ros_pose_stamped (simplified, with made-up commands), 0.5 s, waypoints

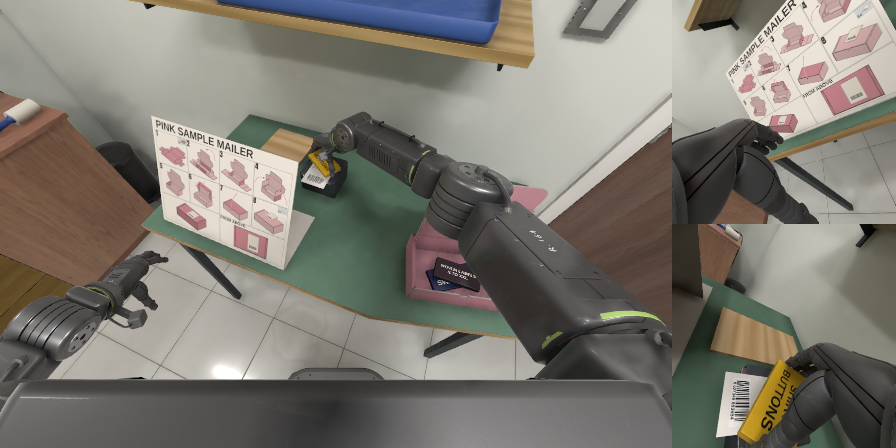R 689 41 914, 5 11 -99, 83 55 10, 81, tips 13 -12 102, 18 91 104, 3 90 105, -10 90 102, -23 83 89. L 327 384 905, 17 2 -99, -98 -8 -17, 81, tips 13 11 103, 18 -89 104, 3 -90 105, -10 -90 102, -23 -86 87. Base. Head 0 56. Camera 121 1 1438, 56 0 -83, 0 -100 0
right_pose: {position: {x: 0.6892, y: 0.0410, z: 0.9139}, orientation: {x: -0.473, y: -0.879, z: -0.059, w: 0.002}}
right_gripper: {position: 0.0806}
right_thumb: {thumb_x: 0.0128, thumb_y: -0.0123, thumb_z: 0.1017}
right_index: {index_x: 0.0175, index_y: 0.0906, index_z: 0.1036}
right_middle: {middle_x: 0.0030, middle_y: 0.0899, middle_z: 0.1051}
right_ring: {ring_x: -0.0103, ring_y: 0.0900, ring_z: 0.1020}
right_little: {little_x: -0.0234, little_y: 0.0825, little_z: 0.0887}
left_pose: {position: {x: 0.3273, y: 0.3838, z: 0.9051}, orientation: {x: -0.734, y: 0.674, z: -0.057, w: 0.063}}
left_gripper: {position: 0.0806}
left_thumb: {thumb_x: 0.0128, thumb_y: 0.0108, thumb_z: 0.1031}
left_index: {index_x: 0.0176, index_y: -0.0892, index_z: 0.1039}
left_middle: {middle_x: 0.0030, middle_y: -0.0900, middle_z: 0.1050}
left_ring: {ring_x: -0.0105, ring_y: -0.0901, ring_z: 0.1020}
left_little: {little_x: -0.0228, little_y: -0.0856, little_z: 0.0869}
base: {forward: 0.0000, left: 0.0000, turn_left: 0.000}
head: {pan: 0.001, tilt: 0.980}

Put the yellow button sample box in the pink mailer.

right_pose: {position: {x: 0.6887, y: 0.0411, z: 0.9142}, orientation: {x: -0.473, y: -0.879, z: -0.059, w: 0.002}}
right_gripper: {position: 0.0750}
right_thumb: {thumb_x: 0.0109, thumb_y: -0.0012, thumb_z: 0.1037}
right_index: {index_x: 0.0181, index_y: 0.0839, index_z: 0.1058}
right_middle: {middle_x: 0.0033, middle_y: 0.0854, middle_z: 0.1058}
right_ring: {ring_x: -0.0093, ring_y: 0.0860, ring_z: 0.1030}
right_little: {little_x: -0.0231, little_y: 0.0841, little_z: 0.0877}
left_pose: {position: {x: 0.3283, y: 0.3839, z: 0.9048}, orientation: {x: -0.734, y: 0.674, z: -0.056, w: 0.063}}
left_thumb: {thumb_x: 0.0129, thumb_y: 0.0110, thumb_z: 0.1030}
left_index: {index_x: 0.0175, index_y: -0.0888, index_z: 0.1044}
left_middle: {middle_x: 0.0030, middle_y: -0.0901, middle_z: 0.1050}
left_little: {little_x: -0.0235, little_y: -0.0875, little_z: 0.0867}
base: {forward: -0.0793, left: -0.0220, turn_left: -0.036}
